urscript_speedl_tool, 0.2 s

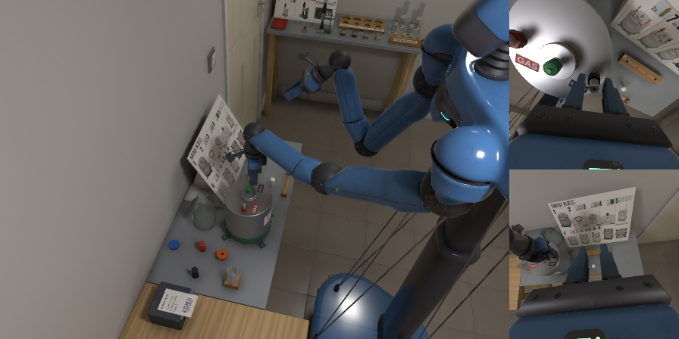R 148 894 1225, -70 71 12, 18 1 98, 24. L 19 1130 1018, 0 100 0, -10 0 99, 32. Base. Camera 1355, 2 73 68, 100 -2 0

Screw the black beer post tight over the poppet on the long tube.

speedl(in_tool([0.000, 0.000, 0.000, 0.00, 0.00, 0.00]), a=5) # right
rq_move(191) # right
speedl(in_tool([-0.001, -0.001, 0.008, 0.02, -0.02, -1.96]), a=5) # left
rq_move(168) # left
set_base([0.000, 0.000, 0.00])
